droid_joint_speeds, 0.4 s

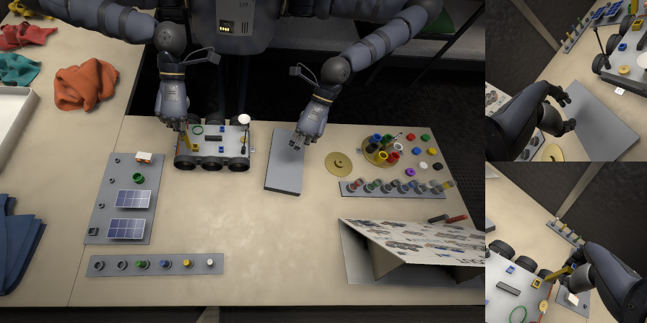R joints 113 45 -105 125 64 -76 85, 501 -137 203, 4 -1 -100, 100 -1 4, 2, tips 15 35 123, 16 59 125, 7 45 63, -10 42 56, -22 41 51. L joints 116 64 -123 127 67 -47 47, 479 210 133, 0 -1 -100, -91 42 0, 32, tips 15 -23 124, 24 -70 125, 6 -70 125, -10 -40 66, -21 -39 60. Torso joints 701. Base. Camera 883 -7 744, -46 6 -89, 1 100 6

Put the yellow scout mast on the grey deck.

[-0.04, -0.10, 0.00, 0.09, -0.08, -0.08, 0.21, 1.00, 0.000, 0.000, 0.000, 0.000, 0.000, 0.000, 0.000, 0.000, 0.000, 0.000, 0.000, 0.000, 0.000, 0.000, 0.000, 0.00, 0.00, 0.00, 0.00, 0.00, 0.00, 0.00, 0.67, 0.000, 0.000, 0.000, 0.000, 0.000, 0.000, 0.000, 0.000, 0.000, 0.000, 0.000, 0.000, 0.000, 0.000, 0.000, 0.000, 0.000, 0.000, 0.000]
